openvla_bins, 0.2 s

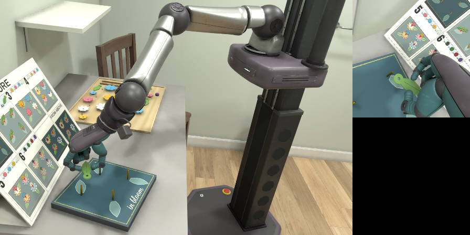R -242 141 824, -11 86 49, -95 5 -30, 12, tips 18 27 107, 18 64 108, 6 45 62, -10 42 56, -22 42 51. Base. Camera 1429, 11 -87 -48

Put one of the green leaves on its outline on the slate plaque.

127 132 127 128 126 126 0 128 128 128 128 128 128 128 128 128 128 128 128 128 128 128 128 128 128
